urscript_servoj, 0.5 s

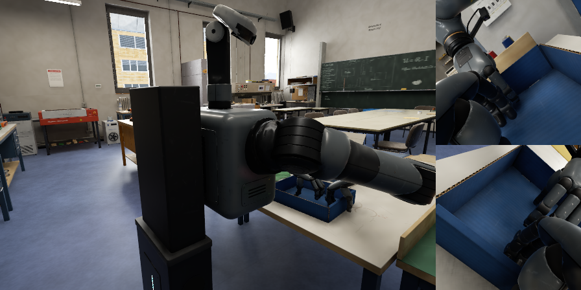R joints 58 43 -61 84 93 -67 -50, 586 -81 823, 0 -14 -99, -7 99 -14, 42, tips 12 10 123, 25 69 125, 6 68 124, -15 69 121. L joints 44 43 -47 85 112 -53 -65, 581 34 831, 3 -38 -92, -5 92 -38, 88, tips 17 36 107, 25 -68 125, 6 -68 124, -14 -68 121. Torso joints 630. Base. Camera -328 -502 1292, 58 79 -22, 80 -60 -2
servoj([1.0118, 0.7437, -1.0661, 1.4670, 1.6260, -1.1690, -0.8745]) # right
rq_move(145) # right
set_thumb([0.012, 0.010, 0.123]) # right
set_index([0.025, 0.069, 0.125]) # right
set_middle([0.006, 0.068, 0.124]) # right
set_ring([-0.015, 0.069, 0.121]) # right
servoj([0.7670, 0.7489, -0.8273, 1.4800, 1.9488, -0.9228, -1.1323]) # left
rq_move(22) # left
set_thumb([0.017, 0.036, 0.107]) # left
set_index([0.025, -0.068, 0.125]) # left
set_middle([0.006, -0.068, 0.124]) # left
set_ring([-0.014, -0.068, 0.121]) # left
set_torso([0.630])
set_base([0.000, 0.000, 0.0000])

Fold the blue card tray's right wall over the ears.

servoj([1.0095, 0.7469, -1.0661, 1.4734, 1.6253, -1.1687, -0.8713]) # right
rq_move(153) # right
set_thumb([0.012, 0.013, 0.123]) # right
set_index([0.025, 0.068, 0.125]) # right
set_middle([0.006, 0.069, 0.125]) # right
set_ring([-0.014, 0.069, 0.121]) # right
servoj([0.7561, 0.7386, -0.8182, 1.4664, 1.9634, -0.9245, -1.1542]) # left
rq_move(28) # left
set_thumb([0.017, 0.034, 0.109]) # left
set_index([0.026, -0.068, 0.125]) # left
set_middle([0.006, -0.068, 0.125]) # left
set_base([0.000, 0.000, -0.0001])
